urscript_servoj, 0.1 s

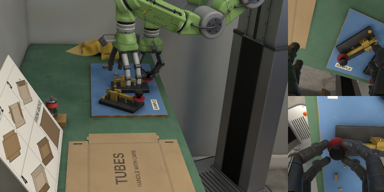R joints -27 -2 20 93 122 145 166, 419 -27 81, 0 0 -100, 96 -29 0, 20, tips 18 -19 147, 18 18 146, -18 18 146, -18 -19 147. L joints -5 34 8 71 118 150 -146, 607 149 167, 0 0 -100, 0 -100 0, 126, tips 18 74 147, 18 -74 147, -18 -74 147, -18 74 147. Torso joints 805. Base. Camera 1149 1320 705, -42 -80 -43, -89 45 5
servoj([-0.4678, -0.0368, 0.3564, 1.6255, 2.1267, 2.5357, 2.8922]) # right
rq_move(214) # right
set_thumb([0.018, -0.019, 0.147]) # right
set_index([0.018, 0.018, 0.146]) # right
set_middle([-0.018, 0.018, 0.146]) # right
set_ring([-0.018, -0.019, 0.147]) # right
servoj([-0.0934, 0.5965, 0.1379, 1.2456, 2.0659, 2.6138, -2.5530]) # left
rq_move(0) # left
set_thumb([0.018, 0.074, 0.147]) # left
set_index([0.018, -0.074, 0.147]) # left
set_middle([-0.018, -0.074, 0.147]) # left
set_ring([-0.018, 0.074, 0.147]) # left
set_torso([0.805])
set_base([0.000, 0.000, 0.0000])

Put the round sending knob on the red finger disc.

servoj([-0.4676, -0.0447, 0.3720, 1.6151, 2.1307, 2.5293, 2.7833]) # right
rq_move(202) # right
set_thumb([0.018, -0.018, 0.147]) # right
set_index([0.018, 0.022, 0.148]) # right
set_middle([-0.018, 0.021, 0.147]) # right
set_ring([-0.018, -0.018, 0.147]) # right
servoj([-0.0933, 0.5937, 0.1403, 1.2480, 2.0632, 2.6174, -2.5558]) # left
set_base([0.000, 0.000, -0.0005])
